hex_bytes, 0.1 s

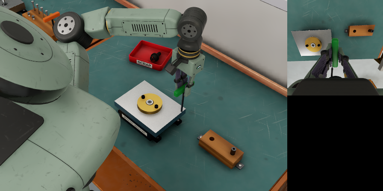R 124 787 787, -1 100 0, 67 0 -74, 14. Base. Camera 1006, 0 72 69, 100 1 0

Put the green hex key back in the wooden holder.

83D9227F88048047E9FFF800800800
